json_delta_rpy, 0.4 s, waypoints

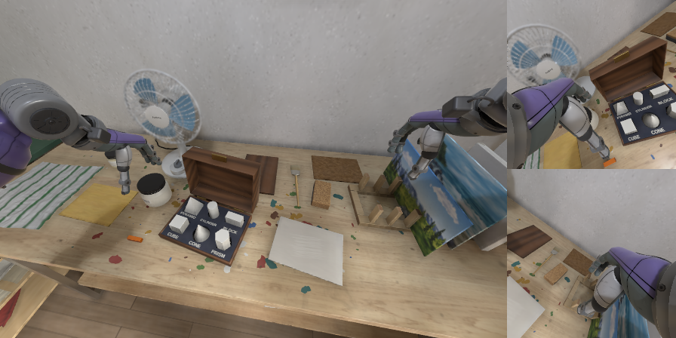R 411 -320 459, 0 1 -100, 99 -13 -1, 69, tips 15 5 125, 24 89 126, 7 89 126, -10 40 66. L 440 278 386, -13 -1 -99, -97 19 12, 96, tips 15 12 123, 21 -106 124, 4 -106 125, -13 -107 122. Base. Head 0 43. Camera 103 0 720, 73 0 -68, 0 -100 0

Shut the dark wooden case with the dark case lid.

{"right": {"position": {"x": -0.3, "y": -0.3, "z": 0.2}, "rotation": {"roll": 0.1, "pitch": -0.2, "yaw": 0.0}, "thumb": {"thumb_x": 0.0, "thumb_y": -0.2, "thumb_z": 0.0}, "index": {"index_x": 0.0, "index_y": 0.2, "index_z": 0.0}, "middle": {"middle_x": 0.0, "middle_y": 0.2, "middle_z": 0.0}, "ring": {"ring_x": 0.0, "ring_y": 0.1, "ring_z": -0.5}}, "left": {"position": {"x": -2.7, "y": -74.5, "z": 72.4}, "rotation": {"roll": 3.8, "pitch": 9.7, "yaw": -9.9}}}
